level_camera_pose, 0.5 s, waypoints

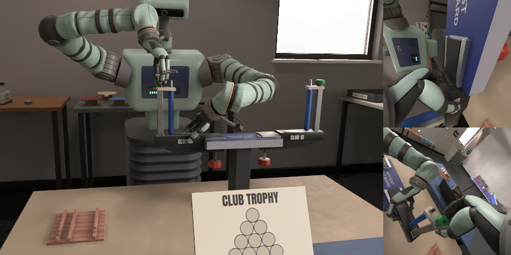R -88 100 1063, 0 100 0, 50 0 -87, 24, tips 12 19 105, 18 55 106, 4 55 105. L -9 278 1085, -65 75 -12, 18 0 -98, 34, tips 13 -12 105, 18 -58 105, 4 -59 105. Base. Camera 498, 0 22 98, 100 -2 0
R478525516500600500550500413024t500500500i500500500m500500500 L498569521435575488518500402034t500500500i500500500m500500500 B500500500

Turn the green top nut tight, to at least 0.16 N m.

R478525516500600501458501409008t502514496i500490497m500496498 L498569521435575488518500402019t502465489i499522491m500512495
